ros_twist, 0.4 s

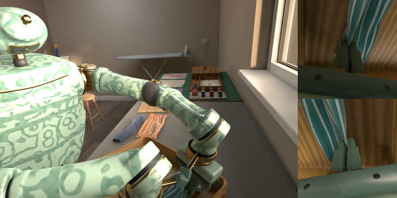R 584 -16 36, -22 9 -97, 94 -23 -24, 4. L 621 152 36, -24 2 -97, -95 22 24, 4. Base. Camera 813 -234 454, -59 74 -33, 79 60 -8

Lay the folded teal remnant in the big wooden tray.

right_twist: {linear: {x: 0.003, y: 0.001, z: -0.005}, angular: {x: 0.00, y: 0.00, z: 0.00}}
right_gripper: {position: 0.005}
left_twist: {linear: {x: 0.004, y: 0.001, z: -0.005}, angular: {x: 0.00, y: 0.01, z: 0.00}}
left_gripper: {position: 0.005}
cmd_vel: {linear: {x: 0.000, y: 0.000}, angular: {z: 0.000}}
